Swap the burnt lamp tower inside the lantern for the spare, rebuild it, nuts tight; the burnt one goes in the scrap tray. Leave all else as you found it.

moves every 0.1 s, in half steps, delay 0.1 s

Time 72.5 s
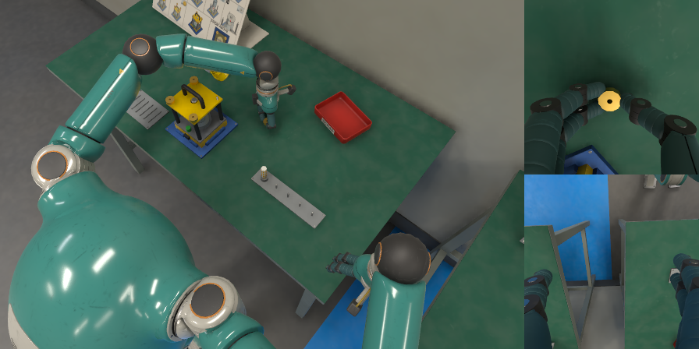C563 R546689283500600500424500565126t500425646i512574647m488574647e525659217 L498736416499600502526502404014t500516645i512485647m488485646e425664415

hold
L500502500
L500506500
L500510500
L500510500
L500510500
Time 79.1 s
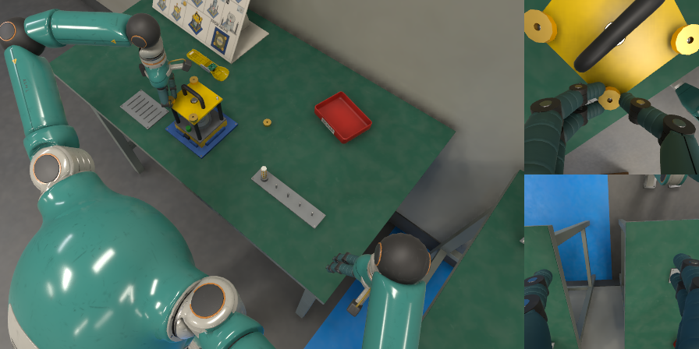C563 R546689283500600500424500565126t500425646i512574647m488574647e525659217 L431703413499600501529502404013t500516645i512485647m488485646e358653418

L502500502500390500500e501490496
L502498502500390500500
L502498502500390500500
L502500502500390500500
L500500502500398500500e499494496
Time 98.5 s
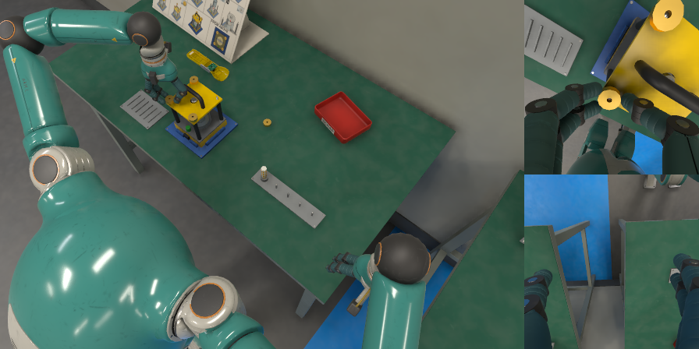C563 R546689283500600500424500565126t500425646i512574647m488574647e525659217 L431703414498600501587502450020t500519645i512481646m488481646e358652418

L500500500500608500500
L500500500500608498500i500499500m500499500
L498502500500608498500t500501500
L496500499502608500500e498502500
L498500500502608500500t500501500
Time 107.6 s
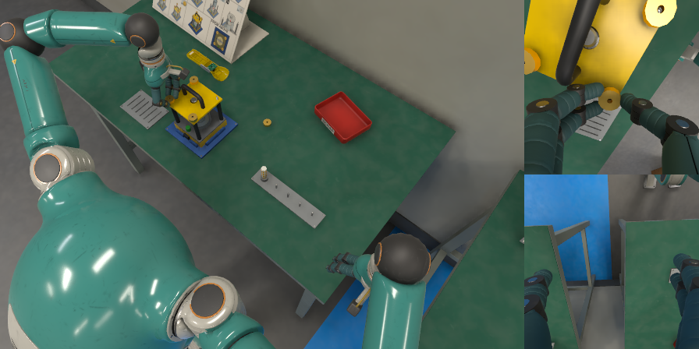C563 R546689283500600500424500565126t500425646i512574647m488574647e525658217 L431703413499600501480501402015t500516644i512484645m488484646e357654418

L502500500500410500500t500482493i500513496m500515495
L502500500500398500500t500483493m500514495e503490496
L502500502500394500500
L502500502500392500500t500482491i500513495m500515494
L500500502500392500500
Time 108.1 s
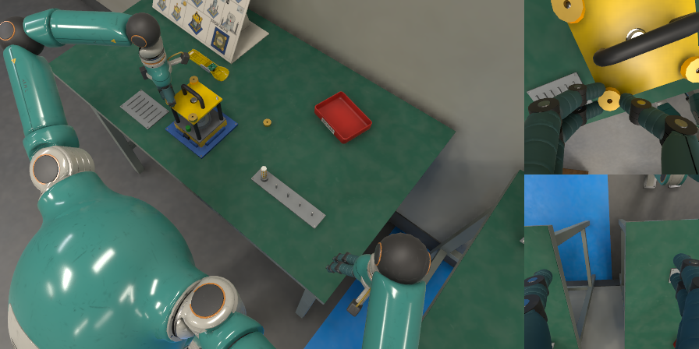C563 R546689283500600500424500565126t500425646i512574647m488574647e525659217 L431703414499600501559502419014t500516644i512486645m488484646e358652418

L500500502500392500500e500496498
L500500502498392500500
L500500502498402500500t500483493i500511496m500514495
L500500500500438500500
L500500500500478500500t500486495i500509497m500512496e501492496
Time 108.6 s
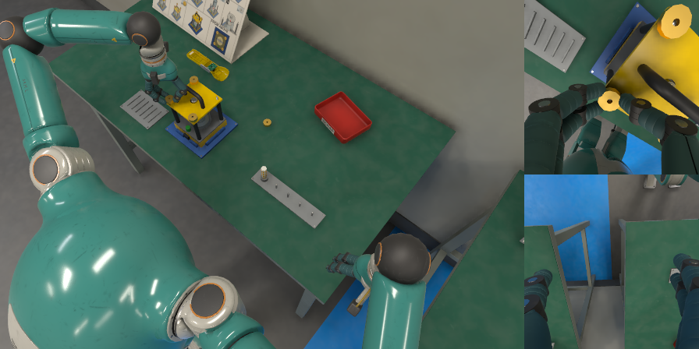C563 R546689283500600500424500565126t500425646i512574647m488574647e525659217 L431703414499600501600501503014t500516644i512486645m488484646e357652418

L500500500500496500500t500490496i500506498m500509497
hold
Lt500493497i500504498m500507498
Lt500497499i500502499m500502499
L500500500500508500500t500501500i500499500m500499500
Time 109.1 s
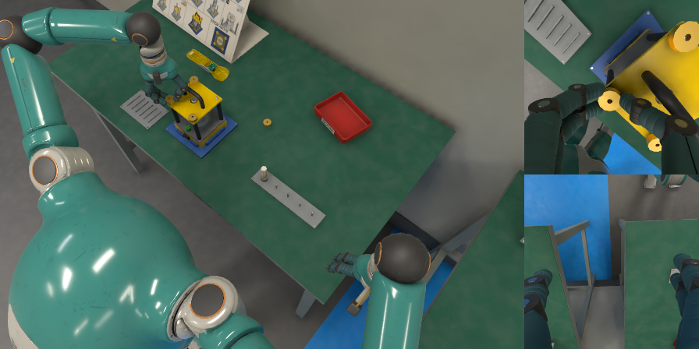C563 R546689283500600500424500565126t500425646i512574647m488574647e525659217 L431703414499600501600501504016t500517645i512485646m488483646e357651417

L500500500500538500500t500502500i500498500m500498500
L500500498500570500500t500502500i500498500m500498500
L500500498500592500500
L498502498500602500500
L498502498500606500500e498500500
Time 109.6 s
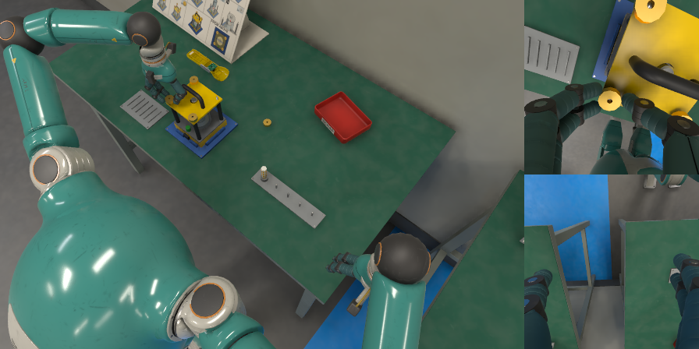C563 R546689283500600500424500565126t500425646i512574647m488574647e525659217 L431703414499600501582502442020t500519645i512482646m488481646e358653418

L498500500500606500500t500501500i500499500
L498498500500608500500m500499500
L498500500500608500500i500499500
L498500500500606500500e494500499
L498500500500598500500t500501500i500499500
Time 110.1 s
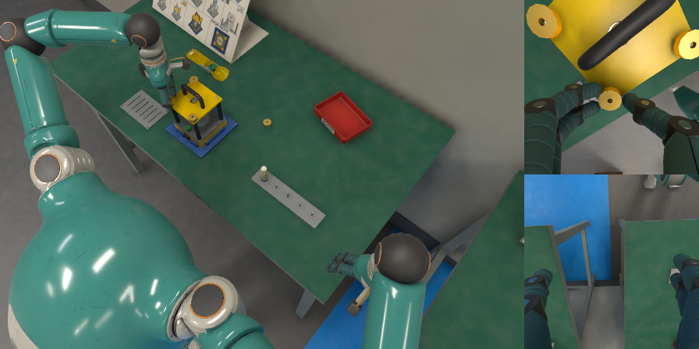C563 R546689283500600500424500565126t500425646i512574647m488574647e525659217 L431703414498600501495501400022t500520645i512481646m488480646e357653418

L500500500500562498500t500501501i500499501
L500500500500522500500i500499501
hold
L500500500
Lt500496500i500504500m500503500
Lt500495499i500503499
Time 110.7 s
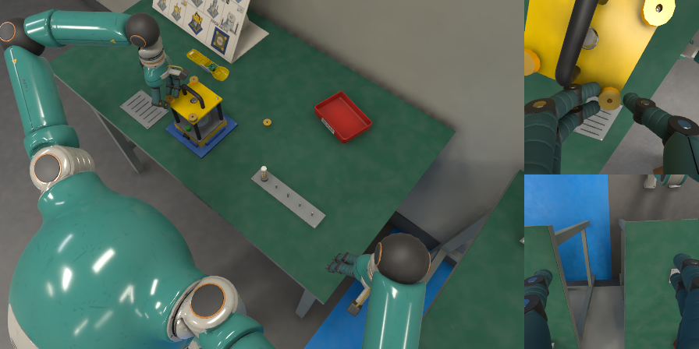C563 R546689283500600500424500565126t500425646i512574647m488574647e525658217 L431703414499600502467501406023t500521646i512480647m488480646e357653418

Lt500486495i500511497m500510497
L500500500500498500500t500497499i500503499m500502500
L500500500500492500500t500489496i500509497m500507498
L500500500500462500500t500483493i500514495m500512496
L502500500500430500500t500482492m500512495
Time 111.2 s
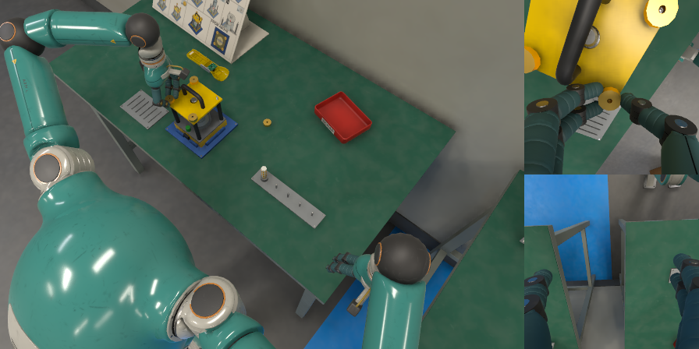C563 R546689283500600500424500565126t500425646i512574647m488574647e525658217 L431703413499600502487501401014t500516645i512484646m488485646e357653418

L502500500500408500500t500483493i500514495m500511496
L502500500500398500500t500486494i500512496m500509497e501490496
L502500502500394500500t500488496i500510497m500507498
L502498502500394500500t500489496i500509497m500506498
L502500502500394500500t500490496i500508497m500505498
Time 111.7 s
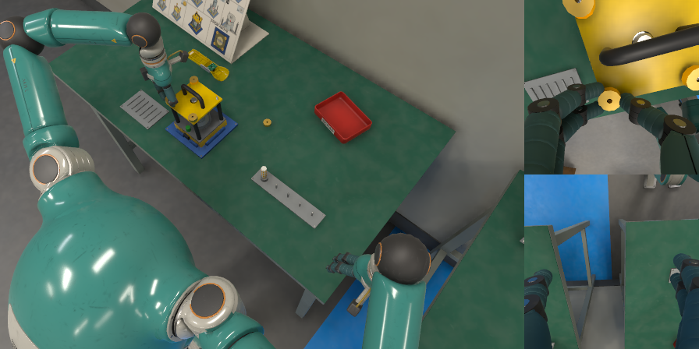C563 R546689283500600500424500565126t500425646i512574647m488574647e525658217 L431703414498600501574502433015t500516645i512484646m488485646e358652418

L502500502500394500500t500491497i500507498m500504499
L502500502500392500500t500493497i500506498m500503499e499492496
L500500502500400500500
L500500502500438500500t500494498i500505499m500503499
L500500502500478500500t500494498
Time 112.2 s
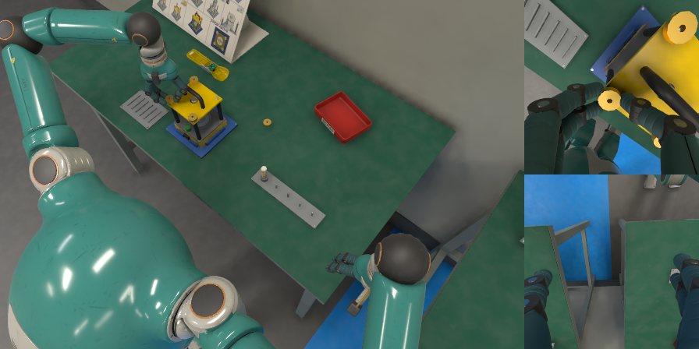C563 R546689283500600500424500565126t500425646i512574647m488574647e525659217 L431703414499600501600501503015t500517645i512484646m488484646e357651417

hold
Li500506498
Lt500495498i500504498m500502499
Lt500498500i500501500m500501500
L500500500500506500500t500501500i500499500m500499500
L500500500500538500500t500502500i500498500m500498500
L500502500500572500500t500503500i500497500m500497500
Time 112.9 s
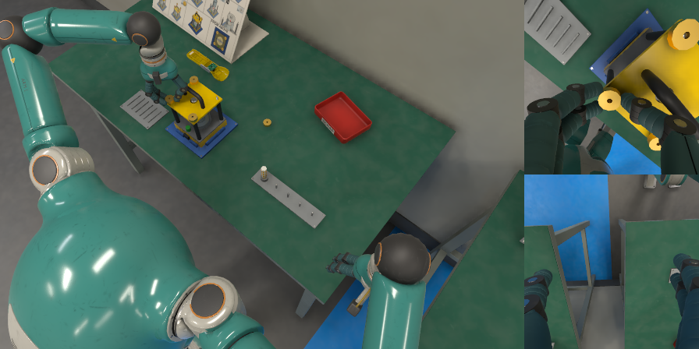C563 R546689283500600500424500565126t500425646i512574647m488574647e525659217 L431703414499600501600501492018t500518646i512482647m488483646e357651417

L498502498500592500500m500497500e500500500
L498500498500602500500t500502500
L498498498500606500500m500499500
L498500500500606500500t500501500
L498500500500608500500e498502500
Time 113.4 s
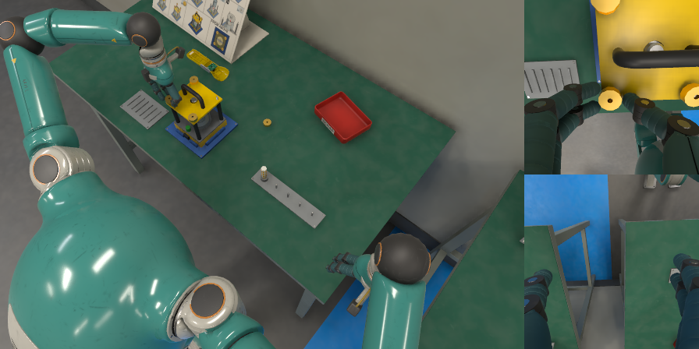C563 R546690283500600500424500565126t500425646i512574647m488574647e525659217 L431703414498600501544502410023t500521646i512480647m488480646e358653418

L498500500500608500500
L500500498500606498500m500499500
L498502500500598500500
L498500502500562500500
L500500500500522500500
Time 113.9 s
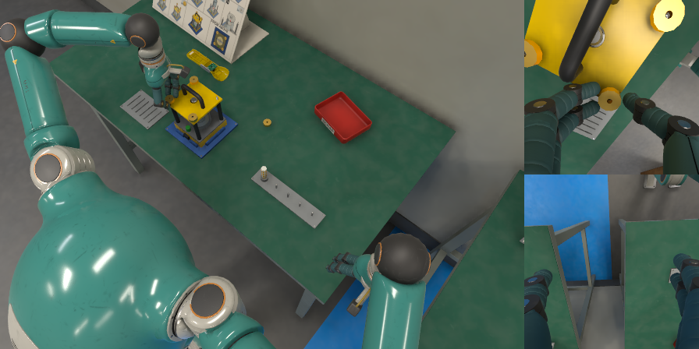C563 R546689283500600500424500565126t500425646i512574647m488574647e525659217 L431703414499600502468501405024t500521646i512480647m488479646e357654418

hold
L500500500500500500500
hold
Lt500496500i500504500m500504500
hold
Lt500497499i500503499m500502500
Lt500488495i500510496m500508497
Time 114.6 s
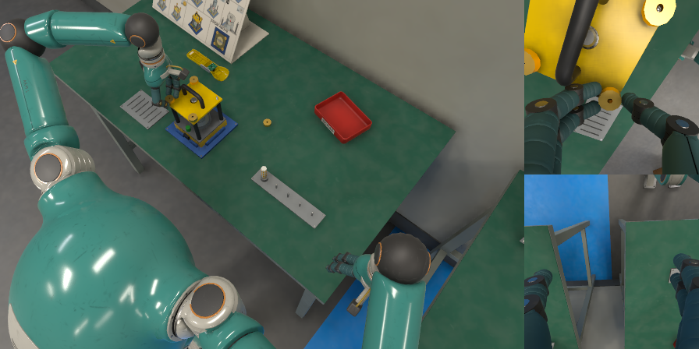C563 R546689283500600500424500565126t500425646i512574647m488574647e525659217 L431703414499600502468501405019t500518646i512483647m488482646e357654418

L500500500500492500500t500486494i500511496m500510496
L500500500500462500500t500485494i500511496m500511496e500494498
L500498500500430500500t500484494i500512496m500511497
L502498500500408500500m500509497
L502498500500398500500t500485494e500494498
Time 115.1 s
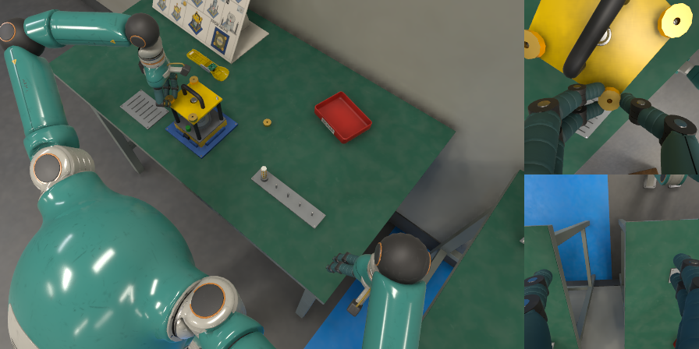C563 R546689283500600500424500565126t500425646i512574647m488574647e525658217 L431703413499600502503502400013t500516645i512485646m488485645e357653418

L502498502500394500500t500487494i500510496m500508497
L502500502500394500500t500490496i500508497m500506498
L502500502500392500500t500491497i500507498m500505499e501490496
L502498502500392500500t500492497i500506498m500504499
L500498502500394500500
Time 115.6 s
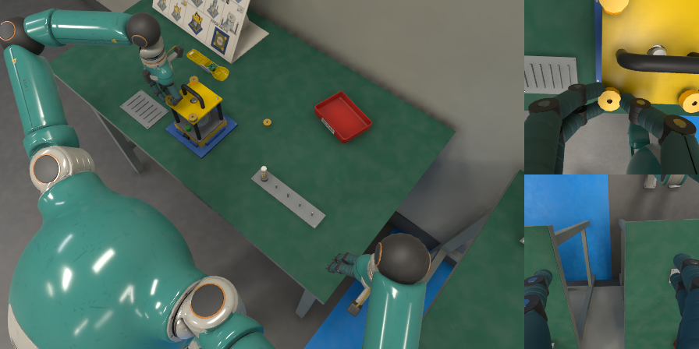C563 R546689283500600500424500565126t500425646i512574647m488574647e525658217 L431703414499600501586502449014t500516645i512485646m488485646e358651417

L499500504500400500500t500493498i500505499m500503499
L500500502500438500500t500494498i500504499
Lt500495498m500502499
Lt500497498i500502499m500501499
Lt500498499i500501499m500499500
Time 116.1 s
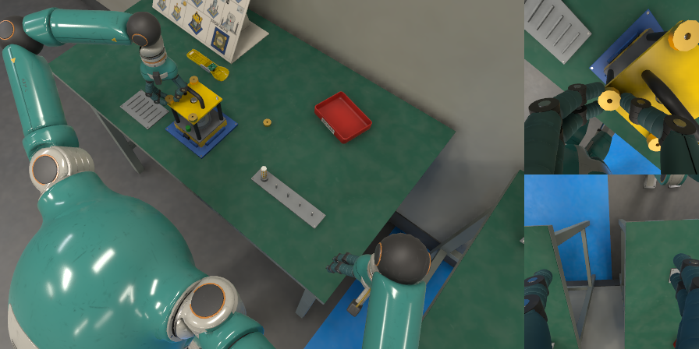C563 R546689283500600500424500565126t500425646i512574647m488574647e525658217 L431703414499600501600501504016t500517645i512484646m488484646e357651418

Lt500499500i500501500
Lt500499500i500501500m500501500
L500500500500506500500t500501500i500499500m500499500
L500500500500536500500t500502500i500498500m500498500
L500500500500570500500t500503500i500497500m500497500e500500500
L498500500500592500500
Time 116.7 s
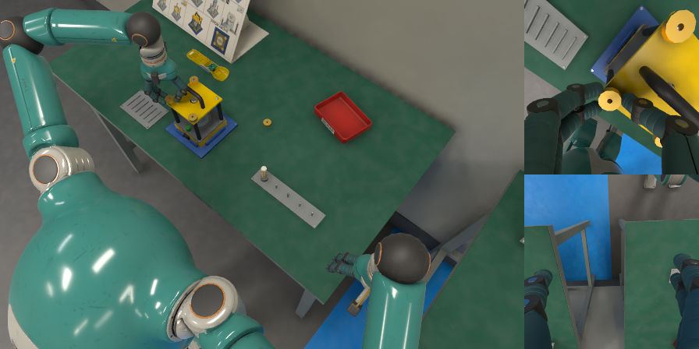C563 R546689283500600500424500565126t500425646i512574647m488574647e525658217 L431703414499600501597501477020t500519645i512482647m488481646e358652418

L498500498500602500500i500498500
L498500498500606500500t500501500e500502500
L500500498500608500500i500499500
L498500498500606500500i500499500
L498500500500608500500
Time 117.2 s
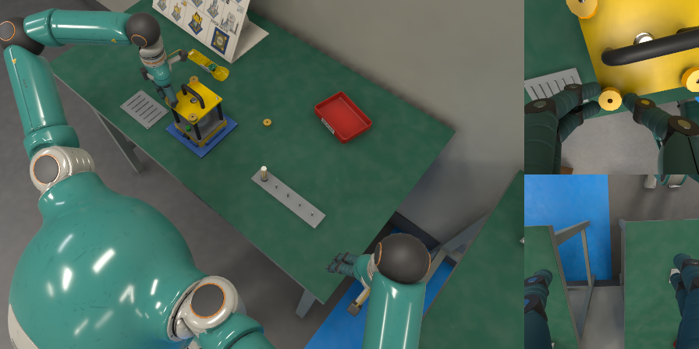C563 R546689283500600500424500565126t500425646i512574647m488574647e525659217 L431703413499600501534502406023t500521646i512480647m488480646e357653418

L498500502500606500500e496500499
L498500500500598500500
L498500500500562500500m500499501
hold
hold
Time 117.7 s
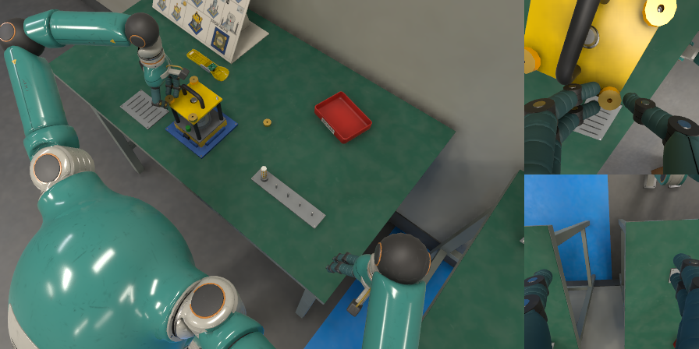C563 R546689283500600500424500565126t500425646i512574647m488574647e525659217 L431703414499600502467501406024t500521646i512480647m488479647e357654418

L500500500500500500500
hold
Lt500496500i500504500m500505500
Lt500493498i500506499m500507498
L500500498500498500500t500497500i500503500m500504500
Lt500493497i500505498m500506498
L502500500500494500500t500486494i500511496m500510496
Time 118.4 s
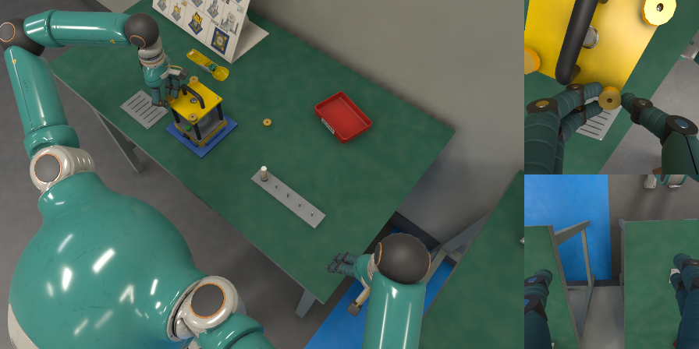C563 R546689283500600500424500565126t500425646i512574647m488574647e525659217 L431703414499600502469501405017t500517645i512482646m488484647e357654418

L502500500500464500500t500483493i500514495m500513495
L502500500500428500500t500485494i500512496
L502500500500406500500t500490496i500509497m500507497
L504498501500398500500m500507498e499488496
L504498501500396500500
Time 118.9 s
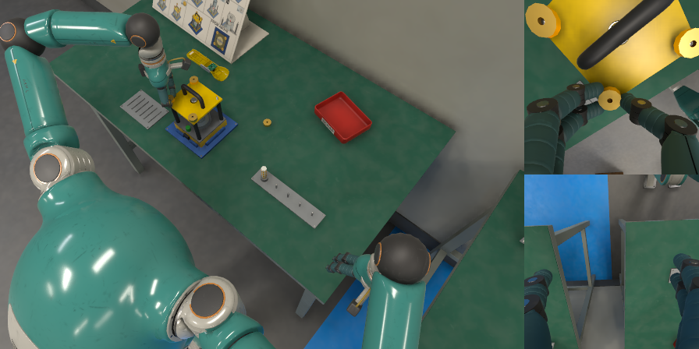C563 R546689283500600500424500565126t500425646i512574647m488574647e525659217 L431703414498600501542502409015t500517645i512483646m488485646e357653418

L504500501500394500500
L502500502500394500500t500488496i500510497m500509497
L502500502500394500500t500487495i500511496m500510496
L502500502500392500500t500486494e499492496
L502500502500400500500
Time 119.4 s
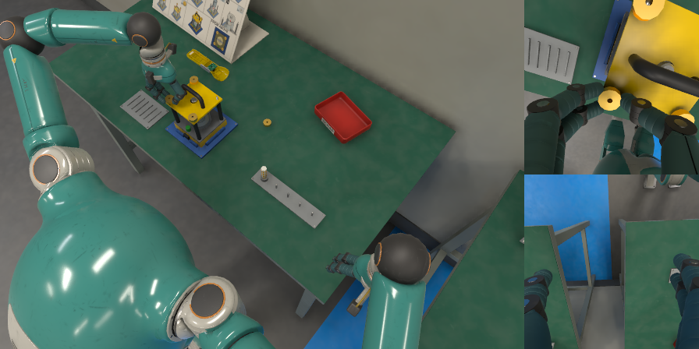C563 R546690283500600500424500565126t500425646i512574647m488574647e525659217 L431703414499600501597502476015t500516645i512483646m488485646e358651417

L502500502500438500500t500488495i500510496m500508497
L500500502500478500500t500490496i500508497m500507497
L500500502500496500500t500492497m500506498
Lt500490496i500509497m500507497
Lt500492497i500507498m500506498
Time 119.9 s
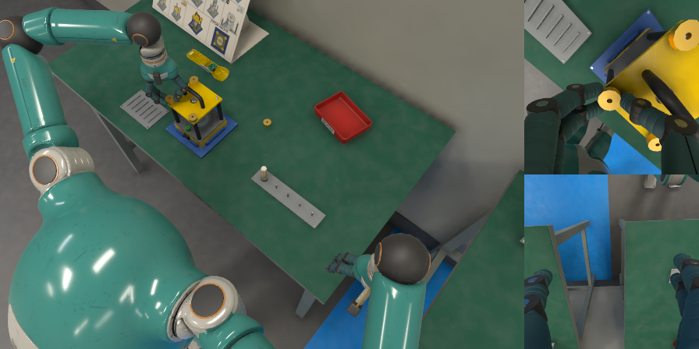C563 R546689283500600500424500565126t500425646i512574647m488574647e525659217 L431703414499600501600501505015t500517645i512483646m488485646e358651417

Lt500497499i500503499m500502499
L500500500500508500500t500501500i500499500m500499500
L500500500500538500500t500502500i500498500m500498500
L500500500500572500500t500502500i500498500m500498500
L498500500500592500500
L498500498500604500500e498500500
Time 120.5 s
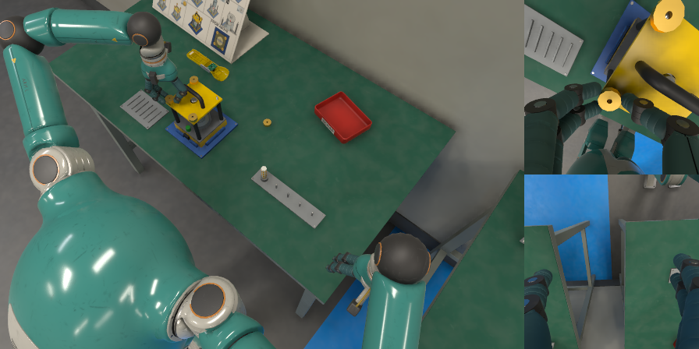C563 R546689283500600500424500565126t500425646i512574647m488574647e525659217 L431703414498600501591502459020t500519645i512481646m488482646e358652418

L498500498500606500500
L500500498500606500500
L498502500500606500500t500501500m500499500
L498500500500608498500m500498500e496502499
L498500500500608498500
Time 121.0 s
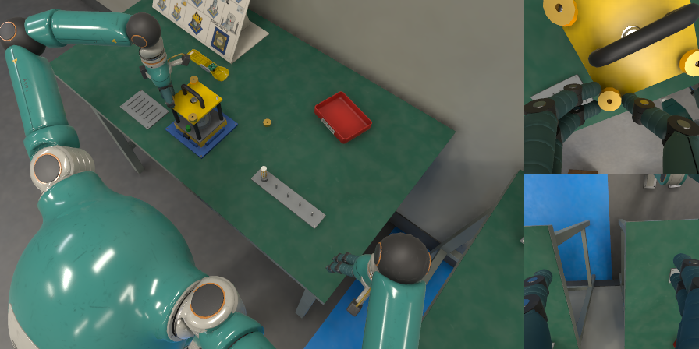C563 R546689283500600500424500565126t500425646i512574647m488574647e525658217 L431703414499600501515502401022t500520645i512480646m488481646e357653418

L498500500500600500500t500501500
L498500500500562500500i500499500
L500500500500522500500
L500500500
hold
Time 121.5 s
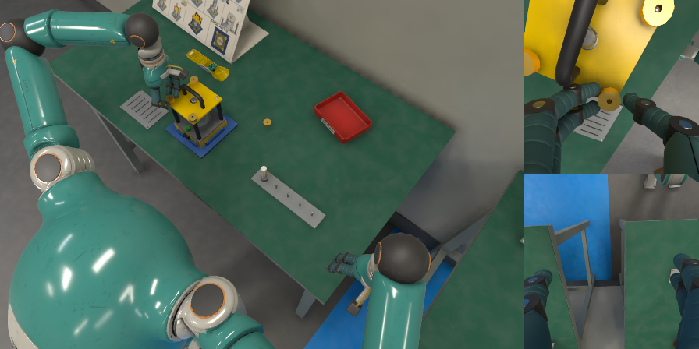C563 R546689283500600500424500565126t500425646i512574647m488574647e525658216 L431703413499600502467501406024t500521645i512480646m488480646e357654418

Lt500497500i500504500m500503500
Lt500497499i500503499m500502499
L500500500500498500500t500488496i500510497m500509497
Lt500499500i500501500m500501500
L500500500500492500500t500490497i500508498m500508498
L500498500500462500500t500482492i500515495m500514495
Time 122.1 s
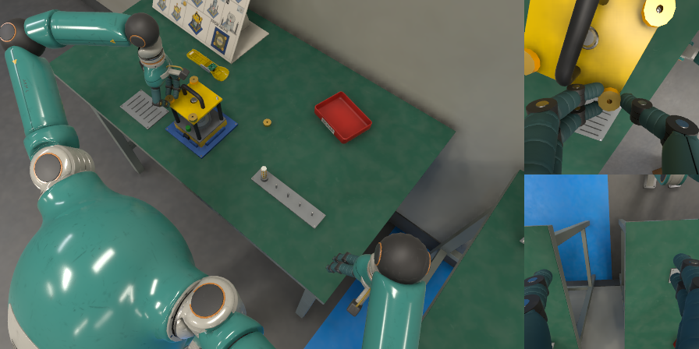C563 R546689283500600500424500565126t500425646i512574647m488574647e525658216 L431703413499600502470501405016t500517644i512484646m488483646e357654418

L500500500500432500500t500477488i500519492m500519492e501492496
L502500500500416500500t500479489i500516493m500516493
L502498500500410500500t500480491i500516494m500515495
L502498502500410500500t500481491
L502498502500412500500t500482492i500515494m500514495
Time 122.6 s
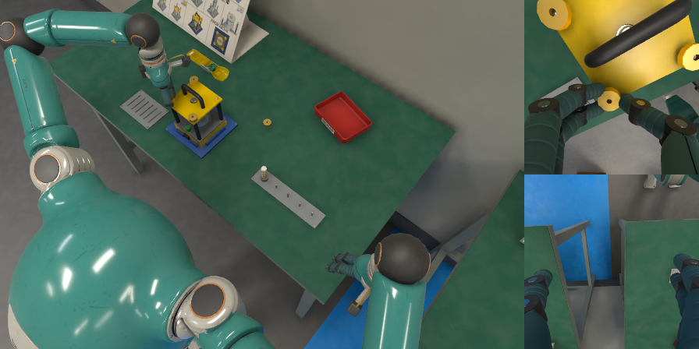C563 R546689283500600500424500565126t500425646i512574647m488574647e525659217 L431703414499600501543502410012t500515644i512486646m488485645e358653418

L502500502500410500500t500482492i500514495m500513495e501490496
L500500502500410500500t500484493i500512495m500511495
L500500502500410500500t500485494i500511496m500510496
L500500502498418500500t500487495i500510497m500509497
L500500502500450500500i500509497
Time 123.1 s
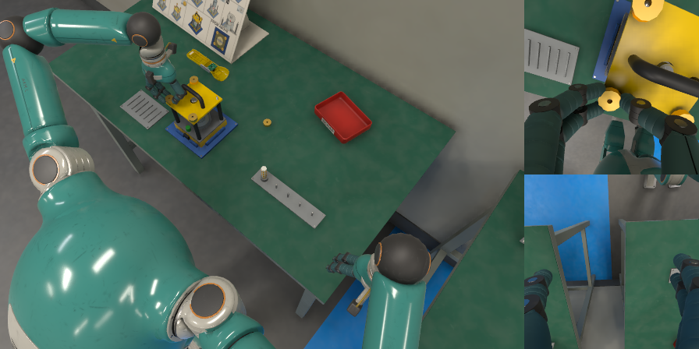C563 R546689283500600500424500565126t500425646i512574647m488574647e525658217 L431703414499600501596501471013t500516644i512485646m488485645e357652418

L500500500500482500500t500488495m500508497
Li500508497
Lt500489496m500507498
L500500500500500500500t500492497i500505498m500505498
Lt500497499i500502499m500502499
L500500500500506500500t500501500i500499500m500499500
L500500500500538500500t500502500i500498500m500498500
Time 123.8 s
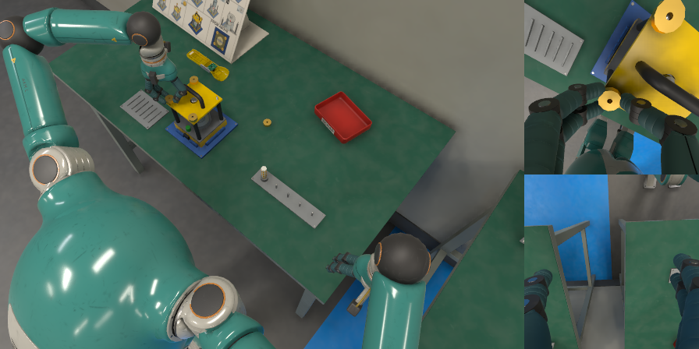C563 R546689283500600500424500565126t500425646i512574647m488574647e525658217 L431703414499600501598501478015t500517645i512485646m488484646e358652418

L500500500500570500500t500502500i500498500m500498500e500500500
L500500498500584500500
L498500498500588500500t500501500
L498502500500590500500
L498500500500590500500e498500500
